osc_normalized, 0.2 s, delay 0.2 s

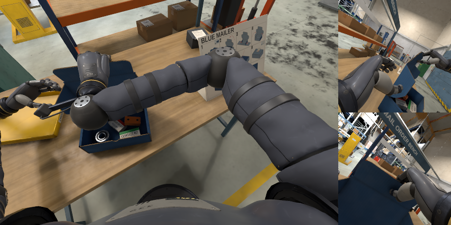R 505 189 1109, 70 11 -70, 69 12 71, 0, tips 15 37 124, 20 52 124, 4 51 125, -12 51 122, -28 58 109. L 489 383 1018, -19 -97 -18, -90 24 -36, 54, tips 15 -12 124, 21 -81 126, 4 -82 125, -12 -82 122, -28 -84 109. Base. Head -5 57. Camera 119 -6 1428, 54 -5 -84, -9 -100 0

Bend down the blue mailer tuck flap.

[-0.034, -0.002, -0.016, 0.030, -0.221, -0.009, 1.00, 0.000, 0.000, 0.000, 0.000, 0.000, 0.000, 0.000, 0.000, 0.000, 0.000, 0.000, 0.000, 0.000, 0.000, 0.000, 0.000, 0.000, 0.000, 0.000, 0.000, 0.000, -0.13, 0.000, 0.000, 0.000, 0.000, 0.000, 0.000, 0.000, 0.000, 0.000, 0.000, 0.000, 0.000, 0.000, 0.000, 0.000, 0.000, 0.000, 0.000, 0.000, 0.000]
